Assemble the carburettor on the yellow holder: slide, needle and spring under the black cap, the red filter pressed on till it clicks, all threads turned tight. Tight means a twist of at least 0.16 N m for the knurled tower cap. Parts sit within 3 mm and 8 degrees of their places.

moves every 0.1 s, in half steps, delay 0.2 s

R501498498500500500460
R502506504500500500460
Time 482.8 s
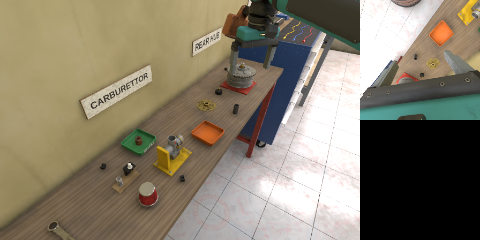C540 R555574398500600500403500474110

R502518511500498500460
R507540526500488500460
R508564543500476500500
R513586558500462500500
R514598568500452500500
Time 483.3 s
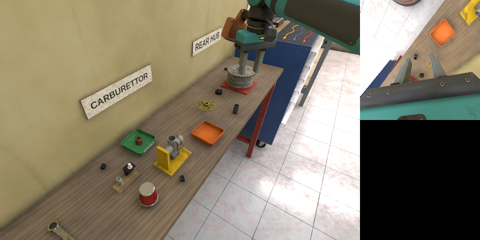C540 R556580402500600500405500468040

R517604570502448501500
R516606572502446501500
R514606571502446501500
R514604571500446500500
R512598562500454500500
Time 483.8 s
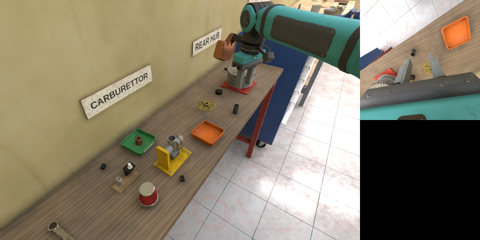C540 R559602418500600500424500436040

R511588550500466500500
R508570531502480501500
R505550515
R502528504
R500514500
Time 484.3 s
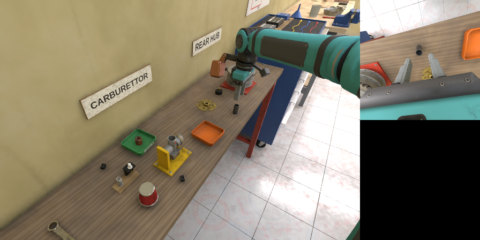C540 R561621428499600500441499419040

hold
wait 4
R500496496
R500494496
hold
hold
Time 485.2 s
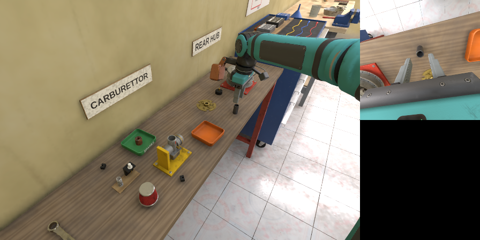C540 R561623428499600500441500419040

hold
R500510500
R500522500501500498500
R500538500
R500544500
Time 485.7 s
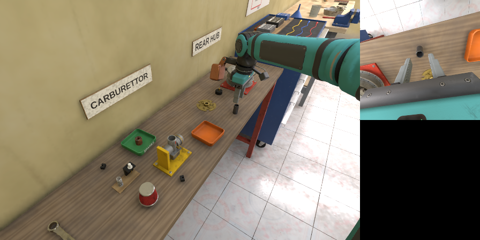C540 R561624428500600500441500419040

R501540498
R501528498
R501512498
hold
hold
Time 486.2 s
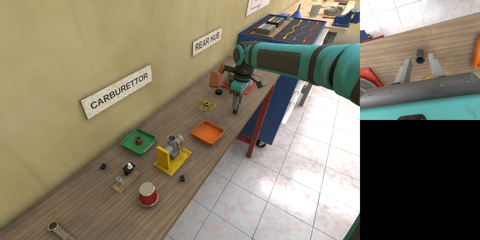C540 R561632428500600500441500419040

R501498498500500500476
hold
hold
hold
hold
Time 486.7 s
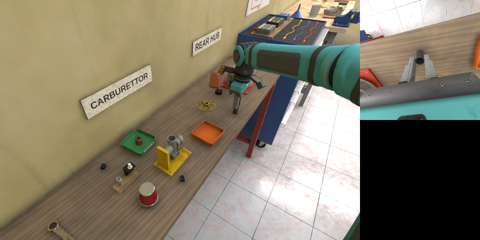C540 R561632428500600500441500419021

R499498497500500500494
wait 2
R501482498
R498464496500502500500
R485438483500510500500
R466422464500522500500
R444428443500538500500
R427444428500552500500
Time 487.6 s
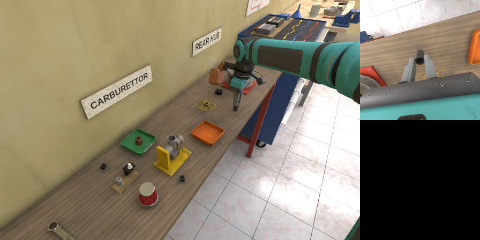C540 R559624426500600500437500422021

R418460420500560500500
R415466418500564500500
R416468416499564502500
R416468416501564503500
R416468416501564503500
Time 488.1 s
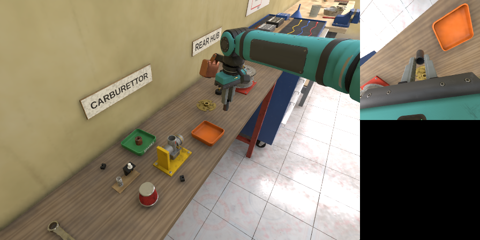C540 R542614410501600500411501455021

R416466416500564500500
R417468419499564502500
R417468419499566502500
R418468417499566502500
R416468416500566500500
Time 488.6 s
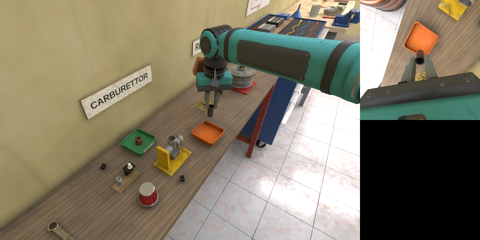C540 R524608392500600500400500502021

R418468417500564500500
R418468417499564502500
R418468417499560502500
R418468417499556502500
R423478423499542502500
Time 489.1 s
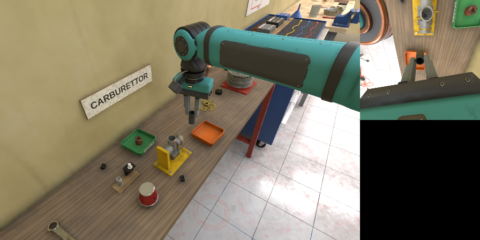C540 R506601375500600500412500548021

R436492433499528502500
R459508457
R479518477
hold
R500508496
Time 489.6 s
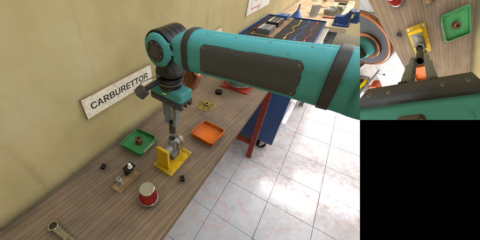C540 R493600363500600500424500565021

hold
hold
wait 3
R504496500
hold
hold
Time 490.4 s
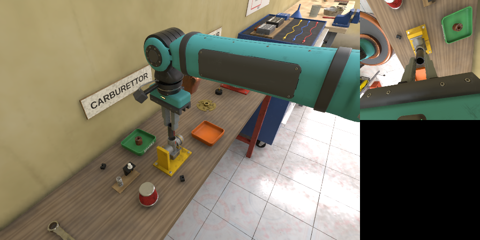C540 R493602362500600500424500565021

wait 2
R501500498
R501504498
R499508497
R502510497
R502510497501500498500
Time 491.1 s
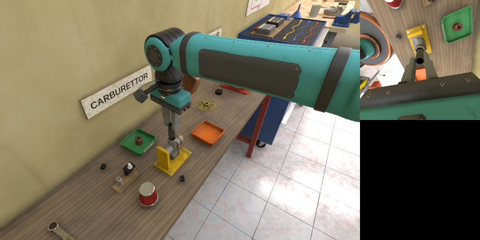C540 R493602362500600500424500565021

R504510498
R503510499
R503512499
R503512499
R503512499
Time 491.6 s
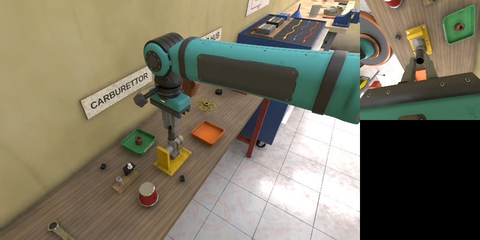C540 R493605362501600500424500565021

R503512499
R503512499
R503512499
R501510498
R501510498
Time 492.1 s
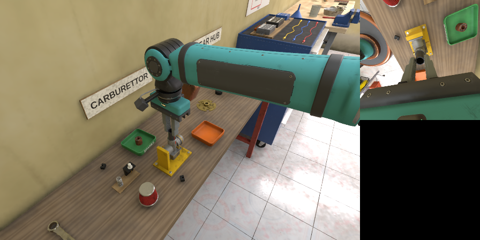C540 R493608362501600500424500565021

R501512498
R503512499
R503512499
R503512499
R503512499
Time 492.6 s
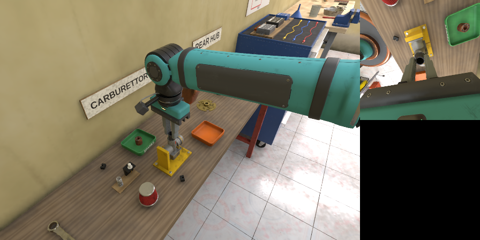C540 R493611362501600500424500565021

hold
hold
hold
R503498499500500500510
hold
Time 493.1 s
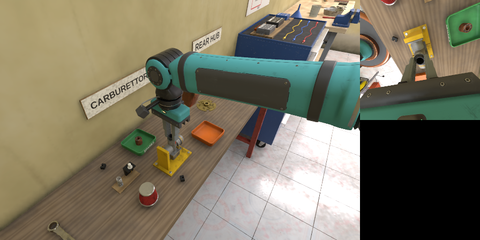C540 R493613362501600500424500565021

hold
R502498497
R502496497
R502486497
R501474498
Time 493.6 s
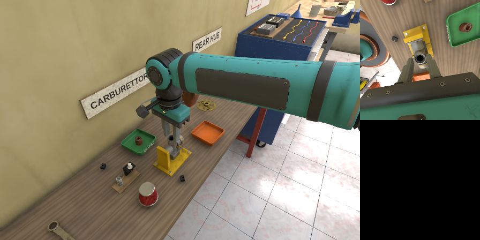C540 R493614362501600500424501565031

R480468487
R449470472
R415488455499500502500
R393506444
R385518439
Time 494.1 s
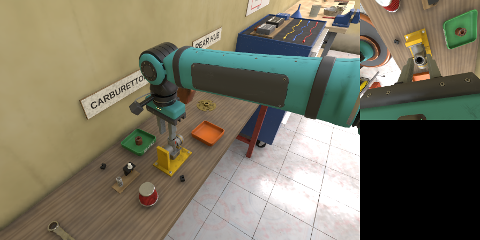C540 R486609359501600500424500565031

R383522438
R399526446
R421532457
R451534473
R476530485
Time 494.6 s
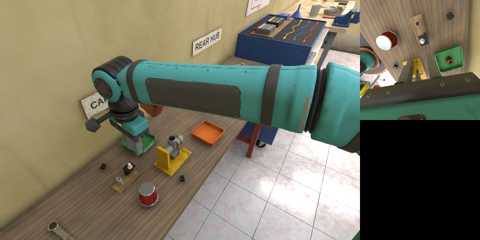C540 R462614347501600500424501565031

R494520494
hold
hold
hold
R502508501
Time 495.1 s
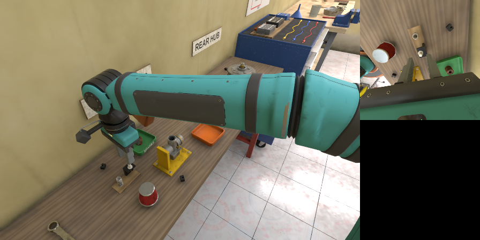C540 R459619345500600500424500565031

R502520501502500501500
R503534502
R503538502
R503534502
R503524502
hold
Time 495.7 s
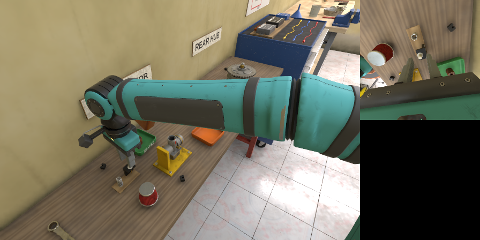C540 R459625346500600500424500565031

hold
R503498499
R501498498500500500477
hold
hold
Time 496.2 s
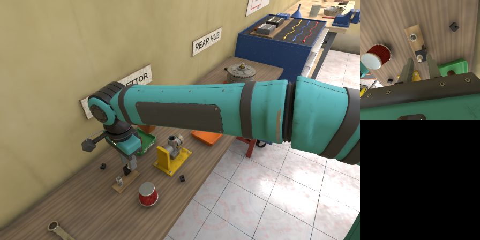C540 R459627346500600500424500565029

hold
hold
R503496499502500501497
hold
hold
hold
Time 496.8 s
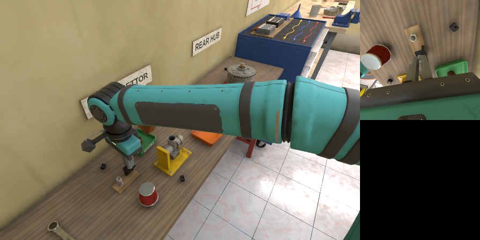C540 R459627346500600501424499565008

R503484499
R503466499
R504432500
R512404503
R540394519
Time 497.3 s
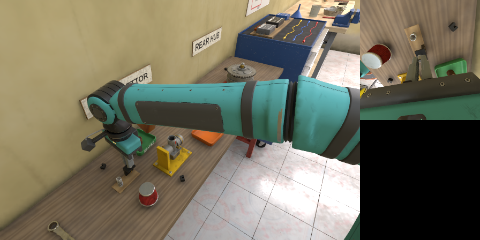C540 R459624346500600501424499565008

R574400533498500499500
R602412548
R612418552
R613424553
R608434550500500500500
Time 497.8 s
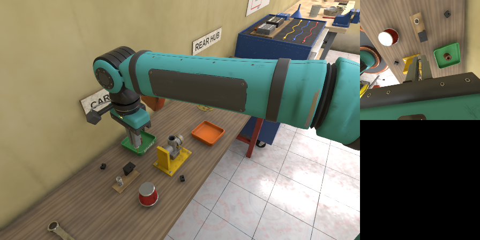C540 R472604352500600500424500565008

R594468543
R571504533
R543528518
R521530508
hold
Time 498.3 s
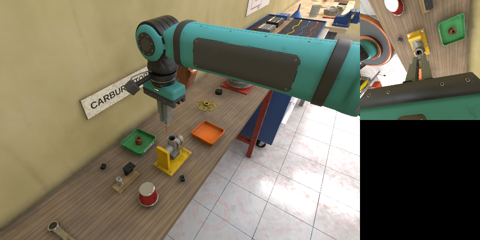C540 R491596362499600500424500565008

R503508499
hold
hold
hold
hold
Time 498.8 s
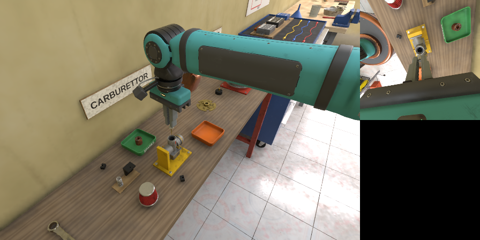C540 R493600362500600500424500565008

R502500497
R502504497
R502506497
R503506499
R503508499
R503510499
R501512498
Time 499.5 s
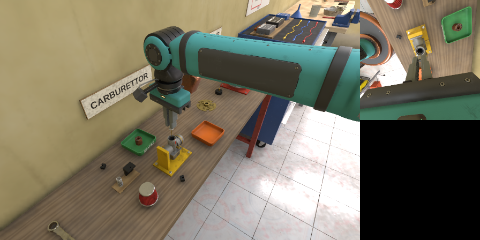C540 R493601362500600500424500565008

R501510498
R501510498
R504510498
R504512498
R503512499
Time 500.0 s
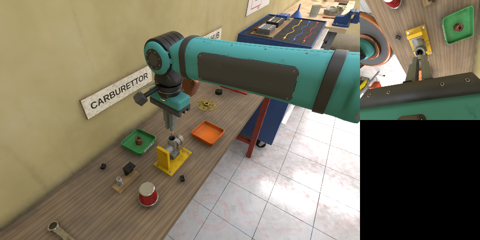C540 R492604362500600500424500565008

R503512499
R503512499
R503512499
R501512498
R501512498
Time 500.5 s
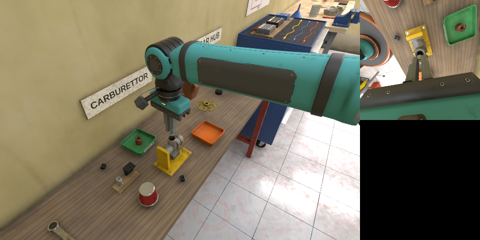C540 R493608362500600500424500565008

R502512497
R504512498
R503512499
R503512499
R503512499
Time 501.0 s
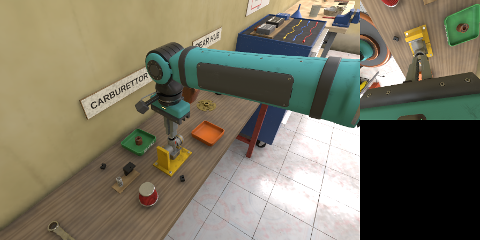C540 R493611362500600500424500565008

R501510498
R501506498
hold
R503500499
hold
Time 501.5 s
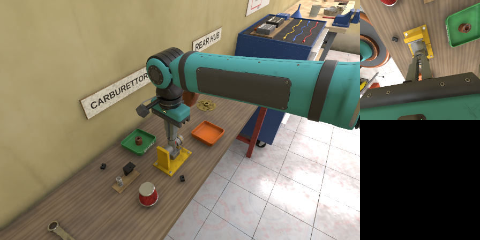C540 R492613362500600500424500565008

hold
R503498499502500501511
hold
hold
R502496497
R502496497500500500512
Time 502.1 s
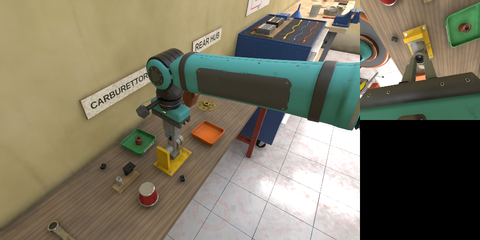C540 R493614362500600501424499565019

R502486497
R501472498
R479466484500496500500
R450468463500492500500
R418486443500486500500
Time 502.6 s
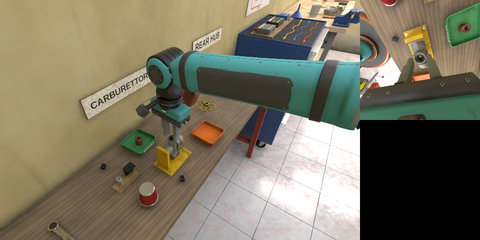C540 R492611362500600501424499565031

R396502429500482500500
R387514424500480500500
R383518419500478500500
R387522421500478500500
R392528424499478502500
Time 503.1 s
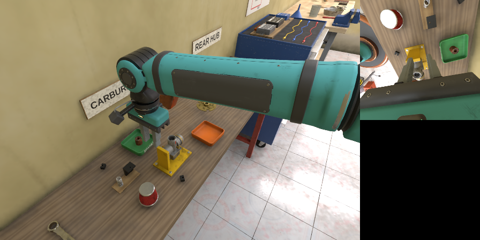C540 R473610349500600501417500556031

R413542440499482502500
R439556459499488502500
R467556477
R486544489
R499524494
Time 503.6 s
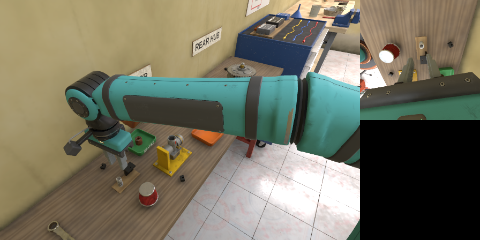C540 R453619337500600501410500544031

hold
hold
hold
R502510501
R502522501
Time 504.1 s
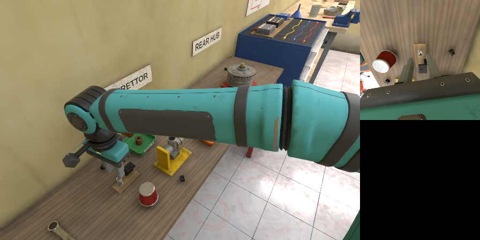C540 R452624336500600501410500544031

R502536501
R503540502
R503536502
R503526502
hold
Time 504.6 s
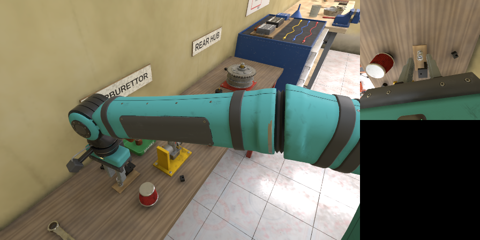C540 R452631336500600501410500544031

R501502498500498500500
hold
R501498498500500500480
hold
hold
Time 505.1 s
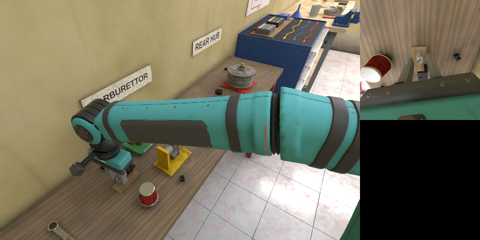C540 R452633336500600500410500543029

R503496499
hold
R503496499500500500496
R501496498500500500505
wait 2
R503482499
R504462500
R510424504
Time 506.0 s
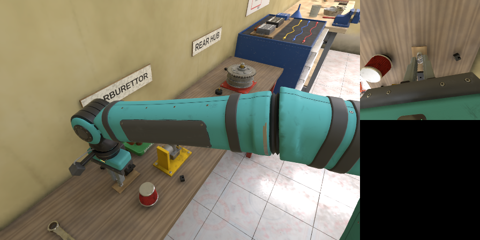C540 R452632336500600500410500544014

R521396511
R550382529
R580390549
R611412568
R626434578
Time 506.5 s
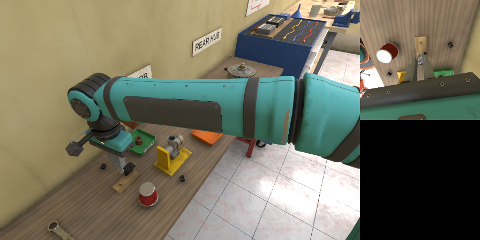C540 R459613341500600500410500544014

R631448581500500500500
R628456579
R611470571
R593486559
R559506538
